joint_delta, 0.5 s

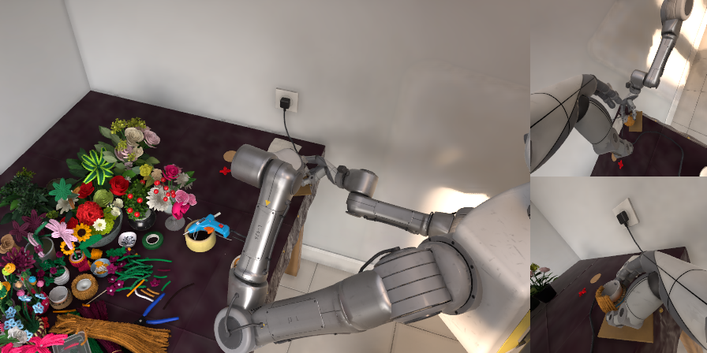R joints 30 0 -31 58 -19 -10 110, 767 71 52, 36 85 -40, 93 -37 4, 52, tips 13 16 134, 26 83 135, 7 86 135, -11 46 60. L joints 24 39 5 137 76 -95 -27, 531 243 307, 36 -6 -93, -22 97 -14, 74, tips 11 -5 134, 26 -96 135, 7 -96 136, -11 -43 71. Torso joints 740. Camera -210 648 1176, 64 -30 -71, -42 -91 0

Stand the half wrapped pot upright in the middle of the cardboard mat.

R497487518480489516490485t497514498i499495499m499491498r500500500 Lt500500500i500500500m500500500r500500499
